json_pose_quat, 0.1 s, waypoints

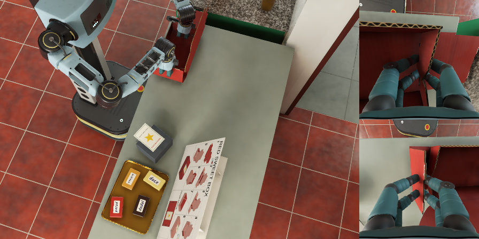R 409 20 96, -1 8 -100, -14 99 8, 0, tips 18 -5 129, 19 7 131, -19 7 132, -19 -5 128. L 365 277 19, -12 18 -98, -15 97 20, 0, tips 18 7 131, 19 -6 129, -19 -4 129, -19 9 131. Base. Camera 834 -701 1685, -16 31 -94, 89 45 0
{"right": {"position": [0.409, 0.020, 0.096], "rotation": [0.000, 0.072, -0.996, -0.042], "gripper": 0.000, "thumb": [0.018, -0.005, 0.129], "index": [0.019, 0.007, 0.131], "middle": [-0.019, 0.007, 0.132], "ring": [-0.019, -0.005, 0.128]}, "left": {"position": [0.365, 0.277, 0.019], "rotation": [0.052, 0.079, -0.991, -0.094], "gripper": 0.000, "thumb": [0.018, 0.007, 0.131], "index": [0.019, -0.006, 0.129], "middle": [-0.019, -0.004, 0.129], "ring": [-0.019, 0.009, 0.131]}, "base": [0.000, 0.000, 0.000]}

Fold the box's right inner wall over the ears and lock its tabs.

{"right": {"position": [0.403, 0.060, 0.094], "rotation": [-0.004, 0.068, -0.996, 0.058], "gripper": 0.001, "thumb": [0.018, 0.015, 0.117], "index": [0.019, -0.026, 0.107], "middle": [-0.019, -0.028, 0.105], "ring": [-0.019, 0.020, 0.112]}, "left": {"position": [0.365, 0.277, 0.017], "rotation": [0.056, 0.080, -0.991, -0.094], "gripper": 0.001, "thumb": [0.018, -0.016, 0.117], "index": [0.020, 0.028, 0.103], "middle": [-0.018, 0.026, 0.108], "ring": [-0.018, -0.024, 0.109]}}
